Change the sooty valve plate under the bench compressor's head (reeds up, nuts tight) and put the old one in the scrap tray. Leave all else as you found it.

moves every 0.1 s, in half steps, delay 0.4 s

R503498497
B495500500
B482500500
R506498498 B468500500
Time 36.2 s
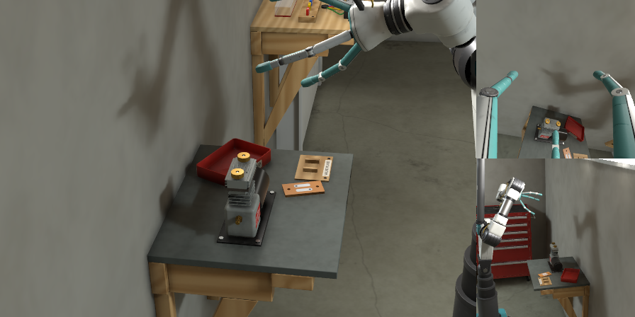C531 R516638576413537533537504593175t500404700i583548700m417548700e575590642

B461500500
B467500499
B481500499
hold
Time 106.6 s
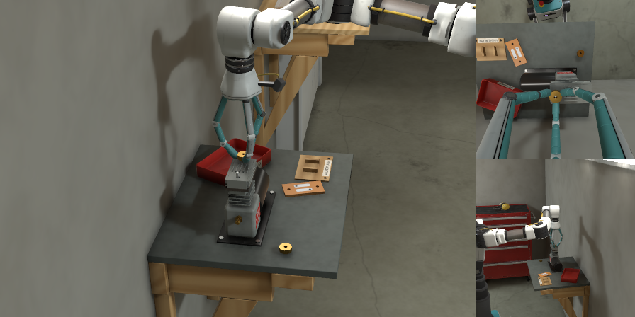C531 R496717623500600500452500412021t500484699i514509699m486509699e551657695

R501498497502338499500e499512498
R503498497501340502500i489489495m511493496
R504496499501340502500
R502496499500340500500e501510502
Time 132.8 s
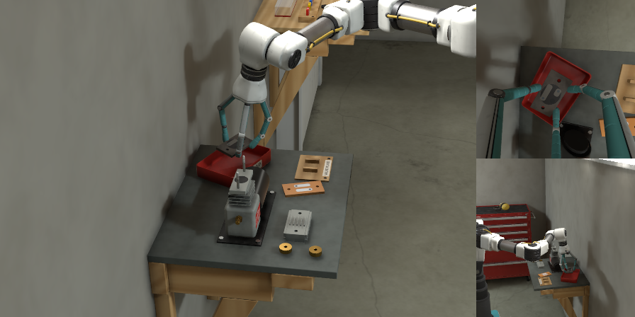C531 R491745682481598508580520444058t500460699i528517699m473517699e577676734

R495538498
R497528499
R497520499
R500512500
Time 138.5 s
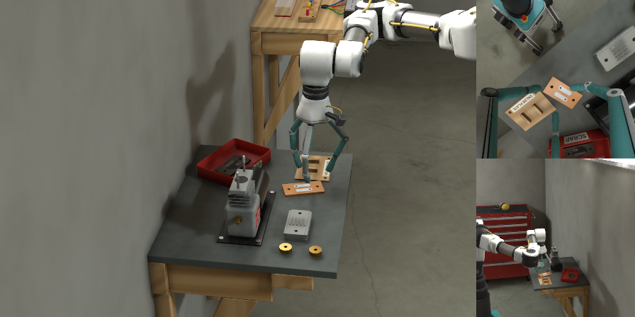C531 R535752657499600500401499484065t500461691i534520692m466519693e581685736

Ri503502497
hold
hold
R503510497
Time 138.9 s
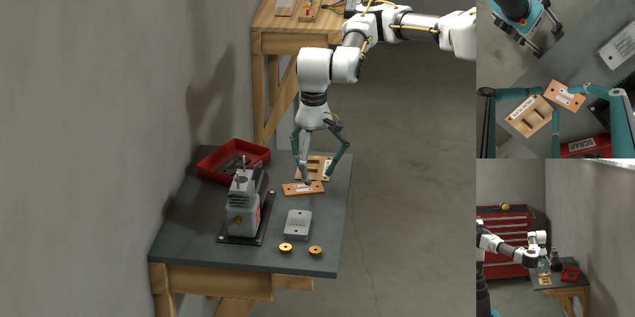C531 R536754657500600500401500486054t500466688i528516689m471516691e581686736

R502522495
R502536495
R503538497
R503536497
R504528499
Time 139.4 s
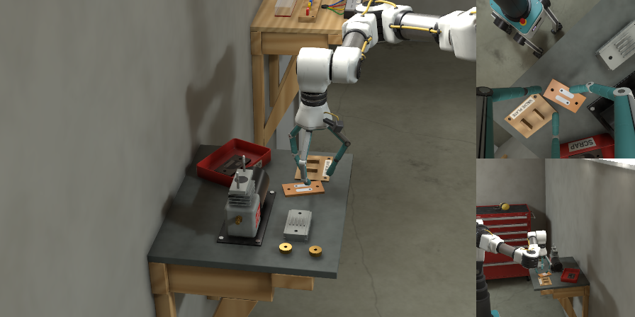C531 R536754657500600500401500485063t500462688i533519687m468519688e581686736

R501522497
R501518497
R501512497
Rt500501500
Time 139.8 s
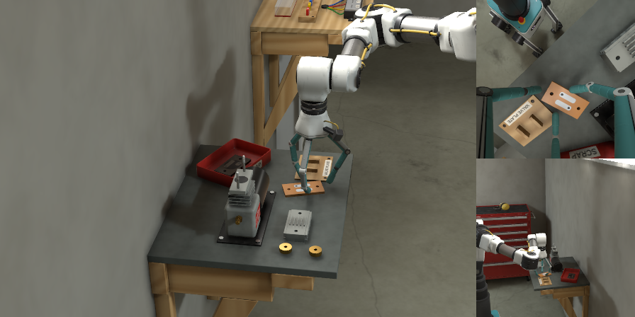C531 R536760656500600500401500485063t500462688i533519687m468519688e581689736

hold
Rt500501500
hold
Ri501500501m499501501
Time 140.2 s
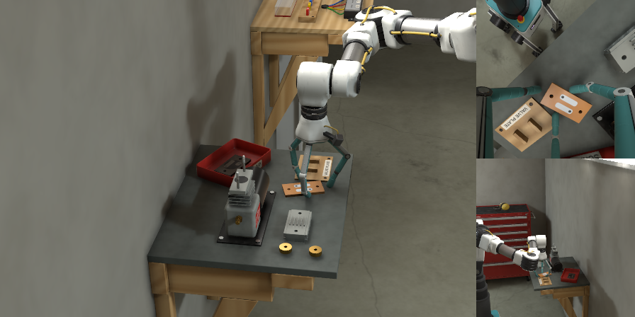C531 R536762656500600500401500485063t500462687i532519687m467518687e581690735

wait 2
R502516499t500506487i496497487m504498487
R502524499
R502520499t500504487i496498487m504498487
R503510497t500503494i499501502m501500502
Rt500502502i495498502m505498502
Rt500504503i491496500m508496500
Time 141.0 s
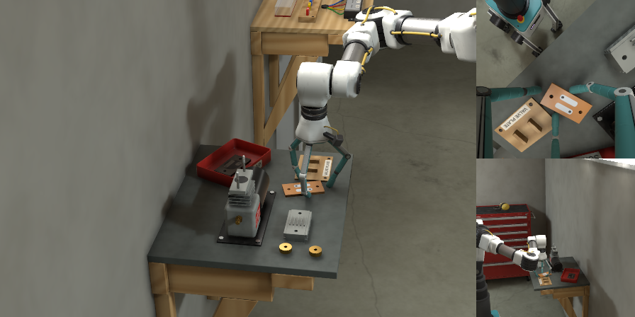C531 R536764656500600500401500485056t500466679i530517679m470517679e582691735

Rt500504502i491496498m510496498
Rt500504499
hold
hold
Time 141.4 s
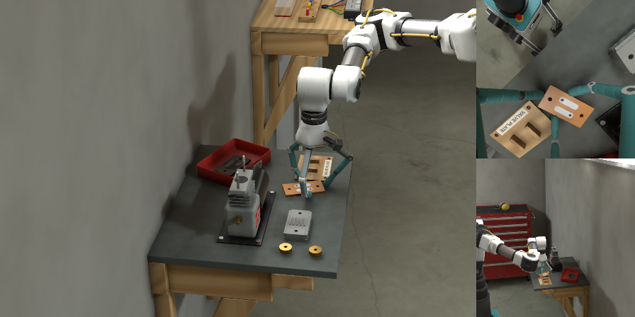C531 R536765656500600500401500485052t500470673i529515676m470516676e582691735

R504496499
R504486499
R504476499
R504466499i491497498
R504450499501500502500e501472508
R501432497500496504500
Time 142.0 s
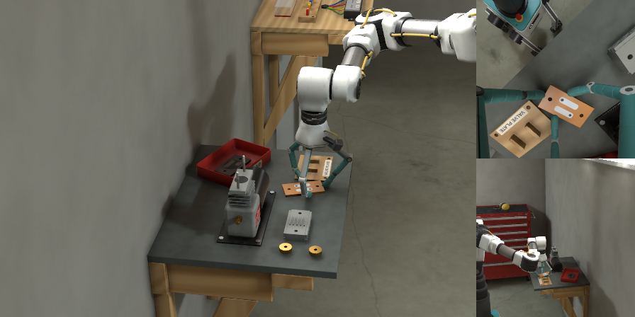C531 R536765656500600500401500485050t500471674i529515676m471515676e582691735

R498400494501480513500
R496374489501462523500
R491354482504444533500
R483346472506432538500
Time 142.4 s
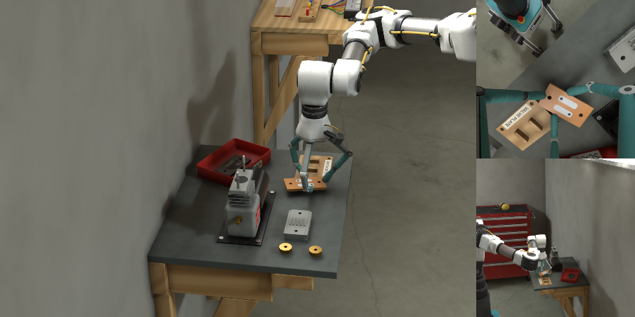C531 R536759656499600500401499485048t500473673i529514676m471514676e581688736

R467348459509424535500e482438492
R448358445512422530500e461438472
R427376430514422520500
R410398417516422513500
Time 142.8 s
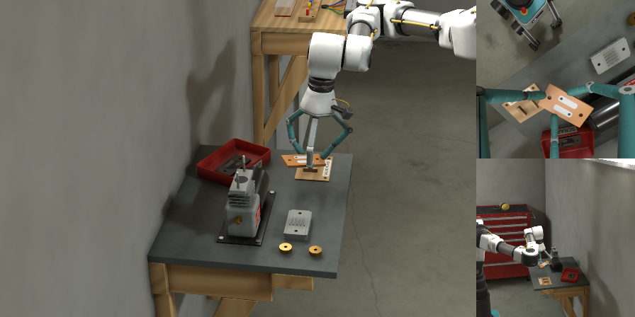C531 R533739654485599499409486462048t500473673i529514676m471514676e581680737

R392424405516422498500i491498497
R382448396517422483500
R377470394517426467500
R379492395516430459500e402454337
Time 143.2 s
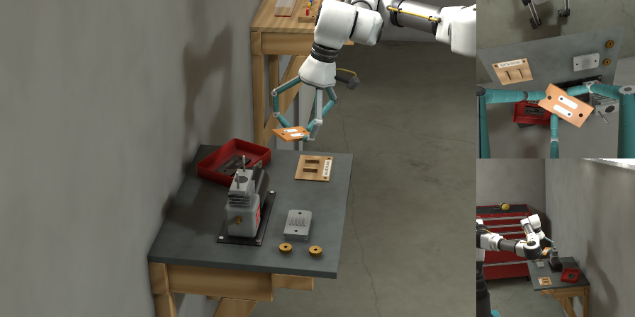C531 R523718645473596496435479427048t500473673i529514676m471514676e573671730

R398510409514446464500e425454351
R420524428509464475500e446472377
R450532455506480487500e471494425
R474532478
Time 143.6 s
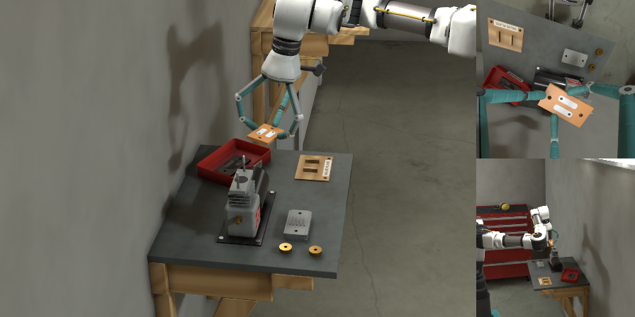C531 R505713629488599497468493406048t500473673i529514676m471514676e556665708

R491524493
hold
hold
hold
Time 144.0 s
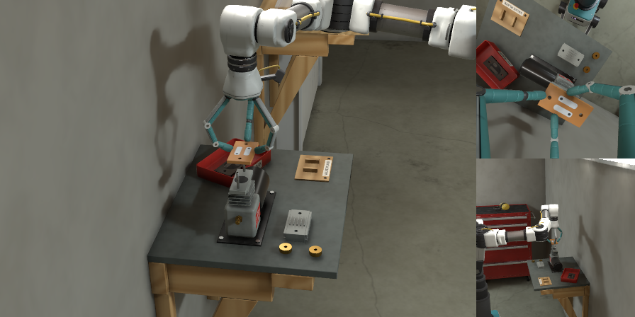C531 R496717620500600501483501401048t500473673i529514676m471514676e550662692

hold
hold
hold
R501500497502500499500
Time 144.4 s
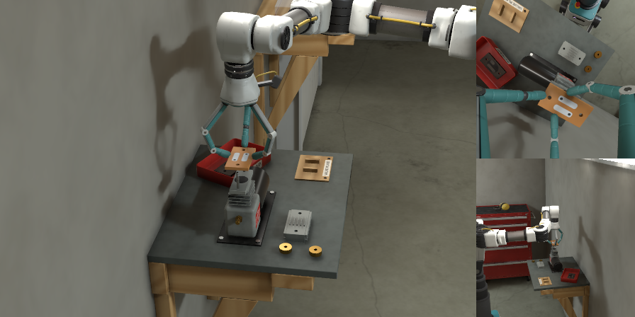C531 R495719620500600500484500401048t500473673i529514676m471514676e550662692

R501504497504502500500
R500506496506502500500
R502508495508502499500
R502508495
R503508497
R501510497
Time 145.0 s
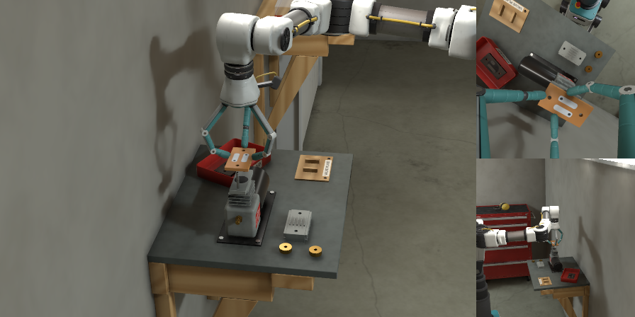C531 R495720620500600502483502401048t500473673i529514676m471514676e549662691

R502510499
hold
hold
hold
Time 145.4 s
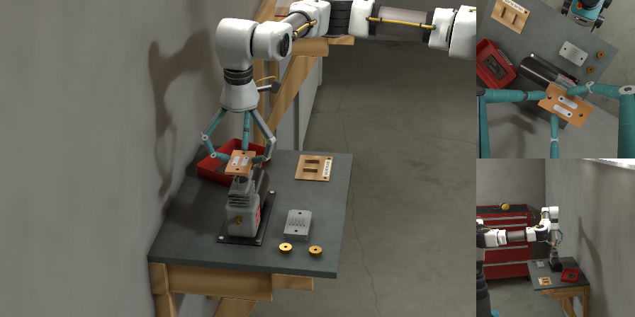C531 R495721620501600505483505402048t500473673i529514676m471514676e549663690

hold
R503508497
R503518497
R504526499
R502530499
R502528499
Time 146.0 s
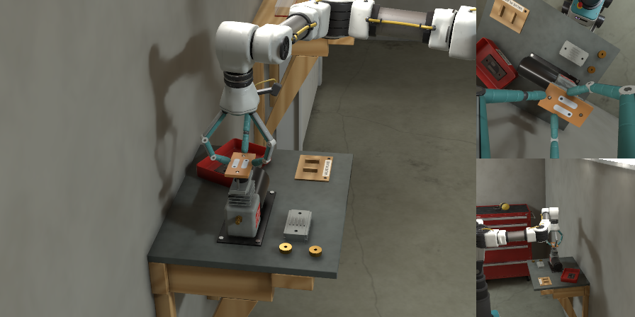C531 R495723620500600504483505402048t500473673i529514676m471514676e549664690

R504528499
R503522497
R503516497
R501508497
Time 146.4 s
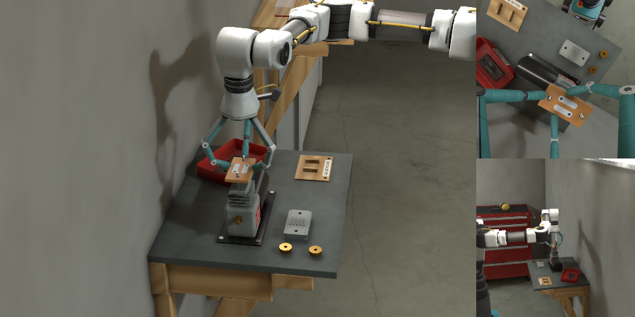C531 R495727620500600504482504402048t500473673i529514676m471514676e549666690

hold
hold
R501498497i493498498m507499498
R501494497i498499499m502499499
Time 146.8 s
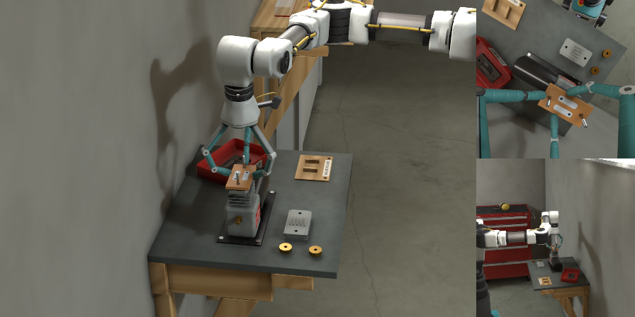C531 R495731620501600505482505402048t500473673i529514676m471514676e549668691

R501490497t500499502i500500502m500500502
R502484499t500499505i501501505m499501505
R504480499t500498507i501501507m499501507
R504474499t500498508i502501508m498501508
R504466499t500497509i502501508m498501509
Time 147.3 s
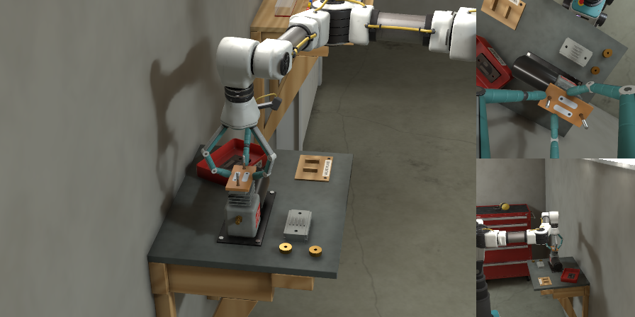C531 R495731620501600505482505402049t500473673i530513676m470514676e549668690

R502454499498500501500t500495508i501502505m499502505
R502438499494500500500t500494504i500503502m500502501e501470504
R502430499492500501500t500495501m500502499
R502434499t500496500i500502500m500502500
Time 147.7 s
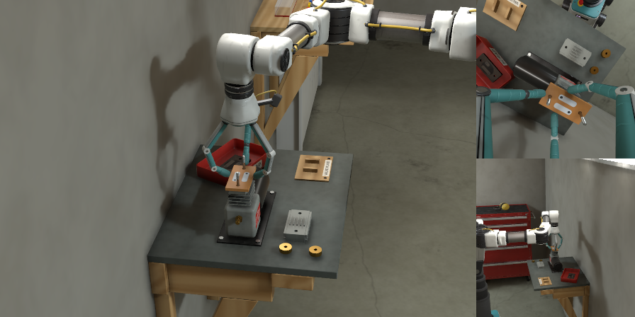C531 R495728620500600504483504402055t500471683i533515686m467516686e549666691

R502448499496500500500
R502468499
hold
hold
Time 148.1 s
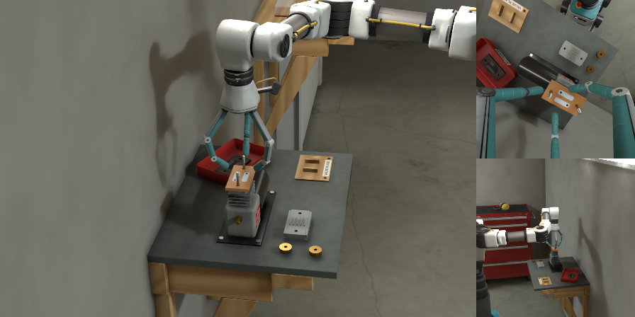C531 R495719620500600501482501402062t500464689i533518689m467518689e549662692

hold
hold
Rt500497502i503502502m497502502
Rt500483508i514508508m486508508
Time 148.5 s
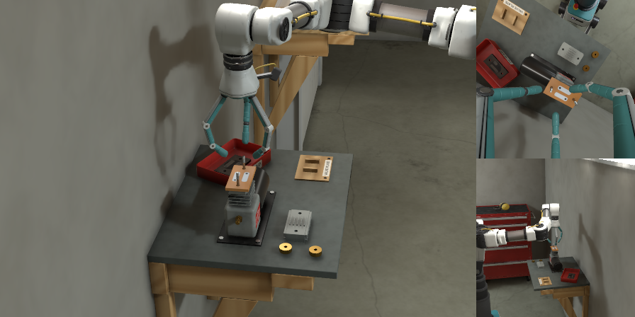C531 R495714620500600500482500402063t500462689i533519689m467519689e549660692

Rt500464511i531518511m470518511
Rt500458508i541524507m460523507
Rt500467502i531518502m469518502
Rt500480499i517510499m482510499
hold
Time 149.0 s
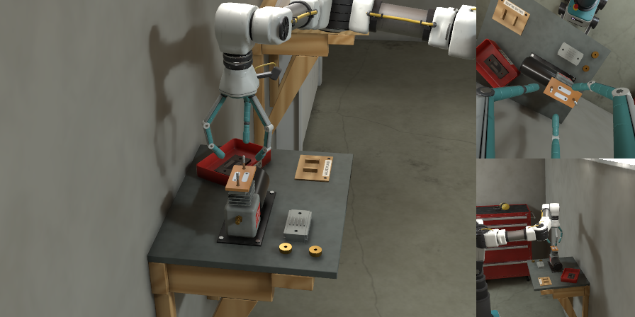C531 R495714620500600500482500402105t500440698i551529698m449529698e549660692

hold
hold
R511480496500496504500t500506500i495497500m505497500
R526466494497488510500t500512500i490494500m510494500
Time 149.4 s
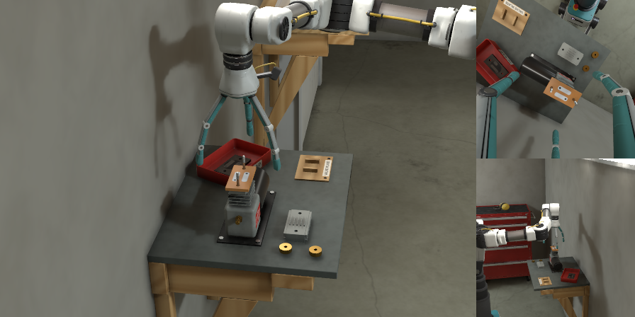C531 R495714620501600500482500402175t500404699i583548700m416548700e549660692

R554460490496470523500t500512500i491495500m510495500
R583468487495448536500t500512500i491495500m509495500
R606488484497426546500t500512500i491495500m509495500
R618510482500410549500t500511500i491495500m509494500e548524600
R621546481509394539500t500512500i491495500m509494500e540534581
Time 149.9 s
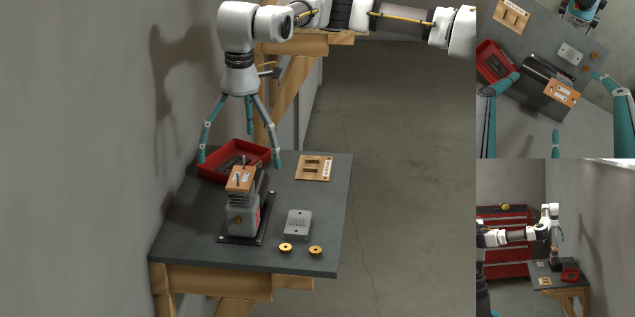C531 R496712619498600499486499401161t500414700i575543700m425543700e551659694

R618578478519380527500t500512500i491495500m509495500e528542556
R596606477530376505500t500512500i491495500m509495500e509548522
R570620481535378491500t500512500i491495500m510495500e495546493
R541618484535388475500t500510500i491494500m510494500
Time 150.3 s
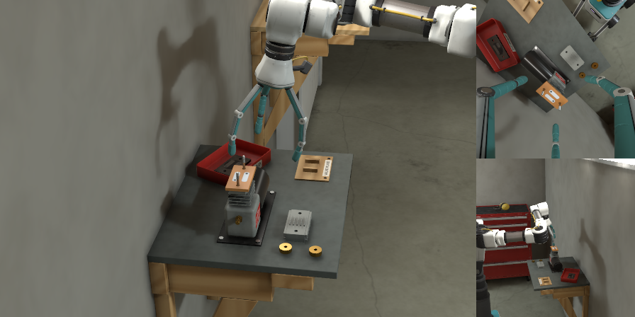C531 R510710617475597493524499403133t500429700i564537700m436537700e557662709

R523612489532400466500t500505500i491494500m509495500
R512600491526420466500t500503500i497498500m503498500
R504592494519440471500t500509499i492495499m508495499
R502572495512462480500t500501500i499500500m500500499
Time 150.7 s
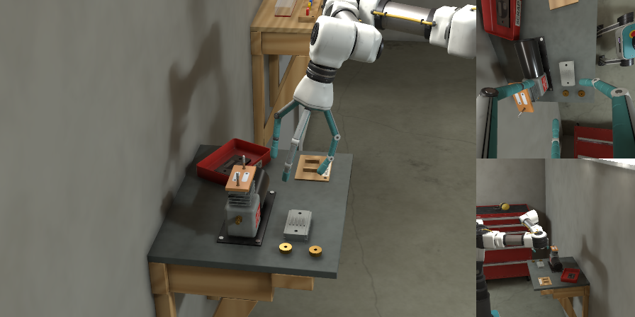C531 R524726614477597490578513438103t500446700i552530700m449530700e557668710

R503554497t500497500i499500500m501500500
R502530499m498501500
R502514499
hold
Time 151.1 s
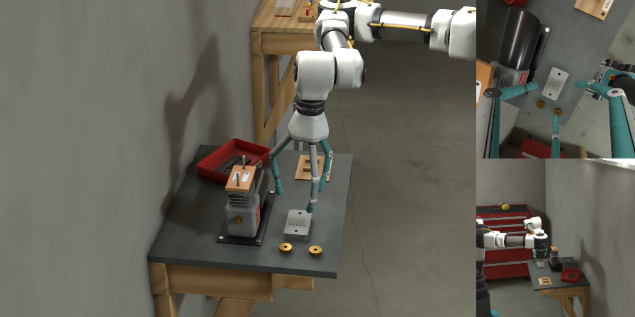C531 R527742614496600498597503478083t500455699i543524699m458524699e554674703

hold
hold
R502516499500500500500
R500534500
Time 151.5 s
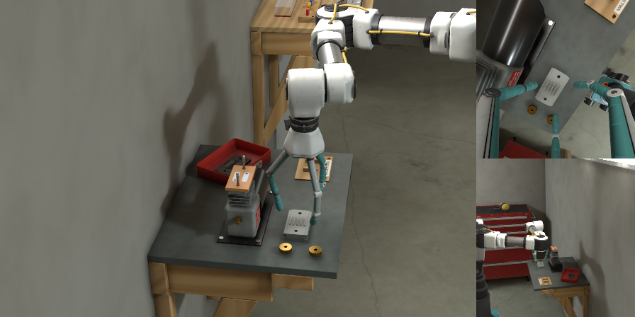C531 R528748614500600500599500483088t500450699i544525700m456525699e553676702

R500550500
R500554500
R504546499
R503536497
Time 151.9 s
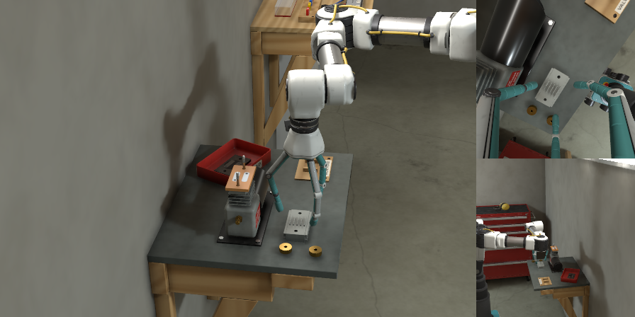C531 R528750614500600500599500483088t500450699i544525700m456525699e553677702

hold
R501510497
hold
hold
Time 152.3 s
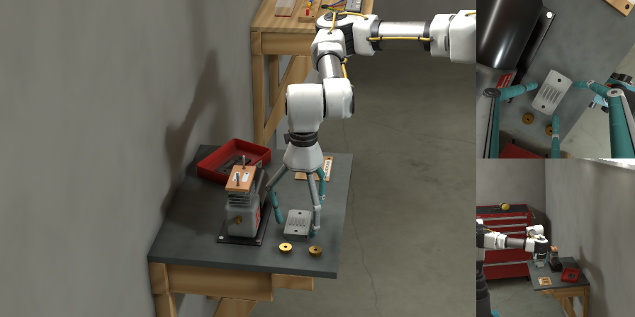C531 R528757614500600500599500483088t500450699i544525700m456525699e554682702

hold
Rt500503500i498499500m503499500
Rt500508500i493496500m507496500
Rt500512500i490494500m510494500
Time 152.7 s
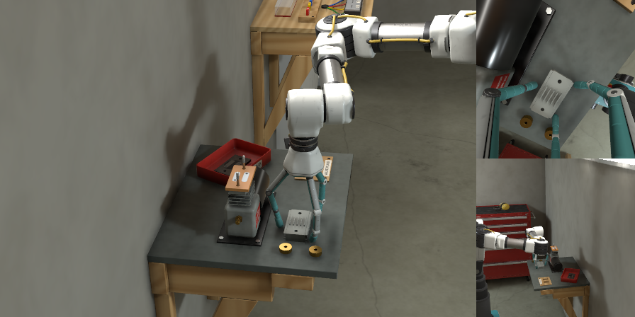C531 R527759614500600500599500483088t500450699i544525700m456525699e554682702

Rt500505500i496498500m504498500
Rt500504499i495497499m505497499
Rt500507499i491494498m509494499
R501496497t500511498i487492497m513492498
R501486497
